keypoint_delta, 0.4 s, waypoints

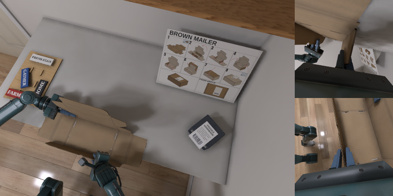R -234 950 68, -43 82 38, 28 -28 92, 14. L -350 933 271, 90 33 -28, 29 2 96, 3. Base. Camera 1792, 0 93 36, 100 0 0

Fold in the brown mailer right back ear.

R540453486492496496498502496 L500500500499500496502501505 B500500500
